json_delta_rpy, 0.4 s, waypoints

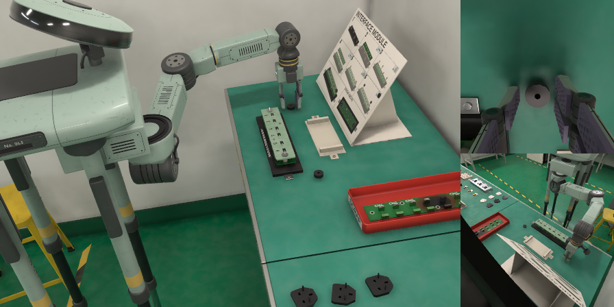R 717 351 29, 0 0 -100, 99 -13 0, 38. Base. Camera 253 -1074 939, 13 79 -59, 96 -24 -11

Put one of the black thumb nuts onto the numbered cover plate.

{"arm": {"position": {"x": 0.0, "y": 0.0, "z": -8.0}, "rotation": {"roll": -0.1, "pitch": -0.1, "yaw": -0.1}, "grip": 0.17}, "base": {"forward": -0.6, "left": 0.1, "turn_left": 0.0}}
